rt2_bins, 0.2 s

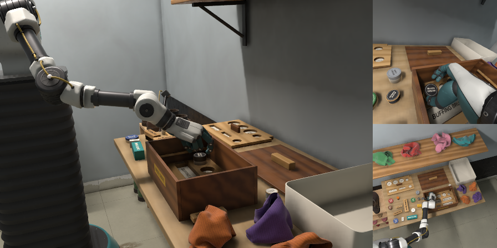R 506 -590 72, 35 23 -91, 75 -65 12, 48, tips 15 15 124, 24 79 125, 6 78 125, -10 41 65, -22 39 59. Base. Camera 103 -1637 476, 32 91 -27, 94 -34 -6

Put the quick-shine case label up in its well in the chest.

0 127 130 155 128 130 130 126 128 128 128 128 128 128 128 128 128 128 128 128 128 128 128 128 128 128
